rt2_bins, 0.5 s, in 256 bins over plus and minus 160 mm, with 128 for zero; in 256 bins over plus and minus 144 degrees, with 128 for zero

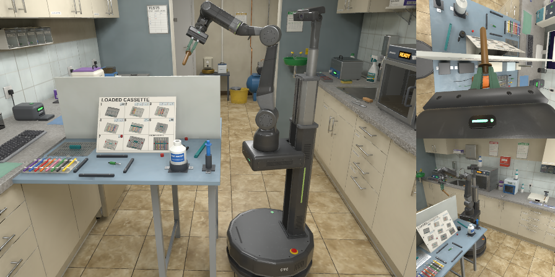R 469 -143 1391, 49 28 -82, 87 -7 50, 13. Base. Camera 588 1569 1555, -11 -92 -37, -99 13 -2

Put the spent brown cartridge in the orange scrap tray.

0 129 34 89 139 134 101 239 128 128 128
